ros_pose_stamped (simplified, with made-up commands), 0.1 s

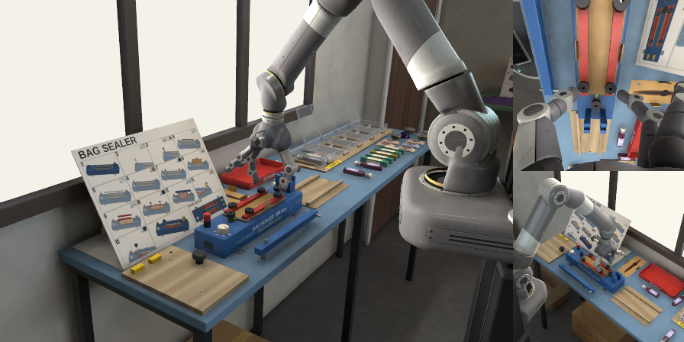R 525 -219 103, 2 0 -100, 96 -29 2, 67, tips 0 -47 176, 30 125 157, 0 44 178, -30 125 157. Base. Camera 195 1032 595, 27 -90 -34, -96 -29 3
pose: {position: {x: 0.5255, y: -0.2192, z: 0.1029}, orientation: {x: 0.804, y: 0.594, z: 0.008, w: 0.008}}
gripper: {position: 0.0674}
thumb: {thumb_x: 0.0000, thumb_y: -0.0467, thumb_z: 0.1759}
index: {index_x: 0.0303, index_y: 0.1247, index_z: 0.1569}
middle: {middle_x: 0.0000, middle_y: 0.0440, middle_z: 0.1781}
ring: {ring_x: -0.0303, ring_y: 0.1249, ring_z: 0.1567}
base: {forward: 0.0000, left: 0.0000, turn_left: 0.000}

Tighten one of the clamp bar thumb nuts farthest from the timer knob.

pose: {position: {x: 0.5319, y: -0.2210, z: 0.1054}, orientation: {x: 0.808, y: 0.589, z: 0.011, w: 0.012}}
gripper: {position: 0.0471}
thumb: {thumb_x: 0.0000, thumb_y: -0.0349, thumb_z: 0.1758}
middle: {middle_x: 0.0000, middle_y: 0.0322, middle_z: 0.1781}
base: {forward: 0.0001, left: 0.0000, turn_left: 0.000}
